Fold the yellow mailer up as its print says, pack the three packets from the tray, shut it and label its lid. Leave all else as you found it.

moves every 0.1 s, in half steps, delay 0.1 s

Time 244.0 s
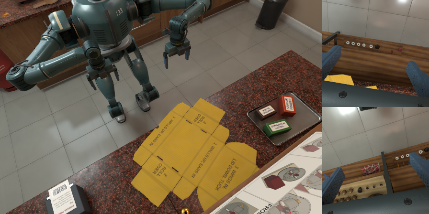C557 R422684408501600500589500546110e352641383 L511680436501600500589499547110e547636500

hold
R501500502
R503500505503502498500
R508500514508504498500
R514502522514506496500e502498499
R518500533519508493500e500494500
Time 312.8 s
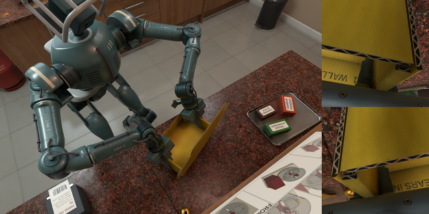C557 R500703309540586468562500578009e410646297 L537704356541585468562500579009e528646447

R503494498
L501498502
R500500500500500500500
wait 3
L498500501
R499502498 L497498502
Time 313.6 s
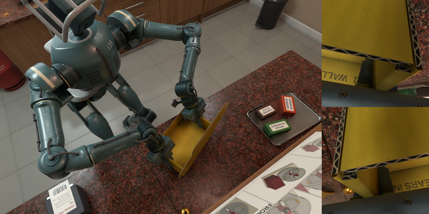C557 R501702309540586469561500579009e411645297 L538703357541585468561500579009e528645447

hold
L498498501
hold
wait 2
B501502498
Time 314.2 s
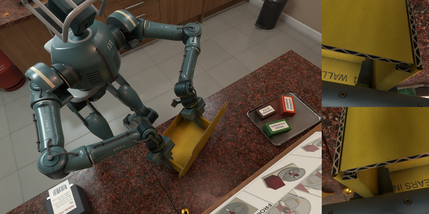C557 R501702309540586469561500579009e410645297 L537702357542585469560499580009e528645447

B502506495
B503511490
B504515486
B505519482
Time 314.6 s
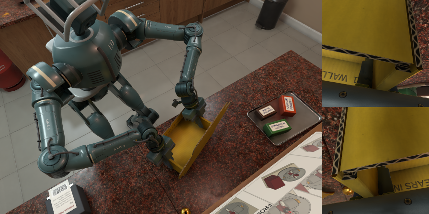C557 R501702309540586469562500578009e410645298 L538702356541585468562499579009e530645447

B506522479
B506525476
B507528473
B508531470
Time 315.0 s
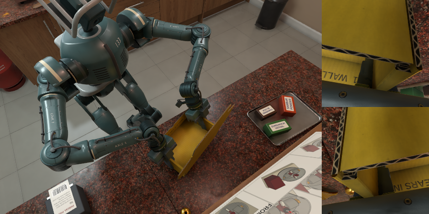C557 R502702309538586466568500574009e410646306 L542702354539585466567499574009e542645444

B509534468
B510535467
B510536466
B510537464
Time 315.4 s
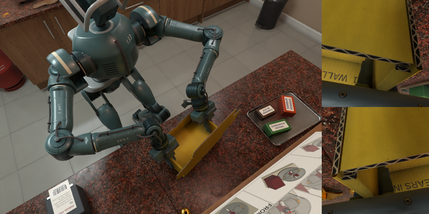C557 R502702309535586463574500568009e411646313 L547702350536585462573499568009e553645440

B510538464
B510538464
B510537465
B510536466
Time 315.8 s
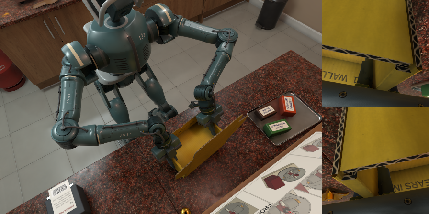C557 R504702309530586459581500559009e413646323 L552702345532585459580499560009e568645434

B509535467
B508532469
R499500498 B508530471
B508527474
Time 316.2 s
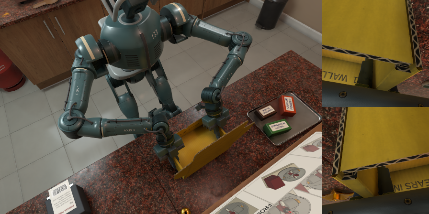C557 R505702309526586456586500551009e416646332 L556702340527585456586499551009e581645427

B507524477
B505521480
B504518483
B503514487
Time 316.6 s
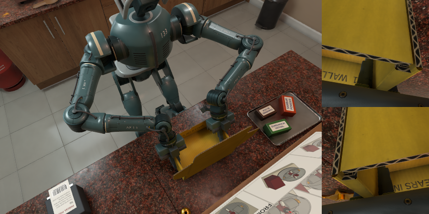C557 R505702309523586455590500544009e419645339 L559702336524585454590499545009e592645420

B502509491
B501505495
hold
hold
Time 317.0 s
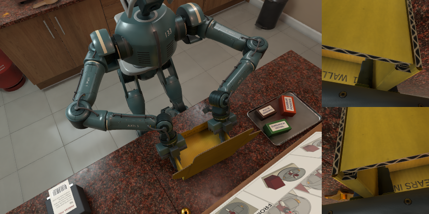C557 R505702309521586454591500542009e420645340 L560702334523585453591499542009e594645419

hold
R500514500500500500500 L500514500500500500500
R500526500 L500526500
R500526500 L500526500
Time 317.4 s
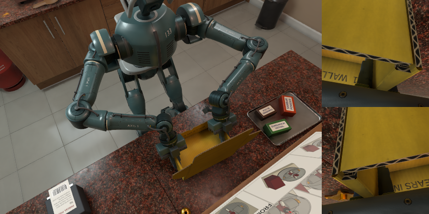C557 R505703309522586454591500542009e420646340 L560703334523585453591499542009e594646418

R500516500500500500515 L500516500500500500515
R501508502 L500508500
hold
hold
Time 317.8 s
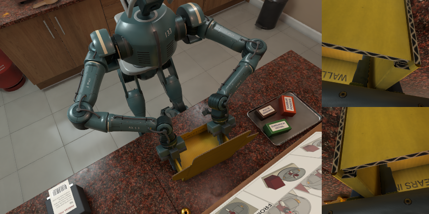C557 R505706309521586454591500542019e420648341 L560707334523585453590499543023e593648418

R499498506500500500510 L498496504500500500510
R490464522 L490462522
R482430539500498500512 L484426543500500500510
R471416541497494499500e462458502 L502414557500506500500e530454540
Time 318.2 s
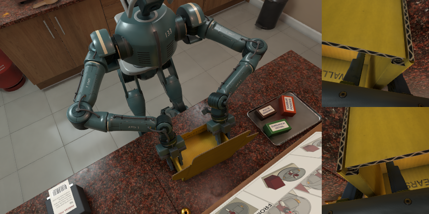C557 R505704311521587455591500542034e419647341 L559705336523586454591499543034e594647419

R464430536500486500513e451462509 L529428562504510500503e522472531
R460450527501476502500e439474512 L561446561507514500500e542470584
R457466517500468500513e432488519 L582464560507518503504
R455472514500464500500e426490524 L591470559507520503500
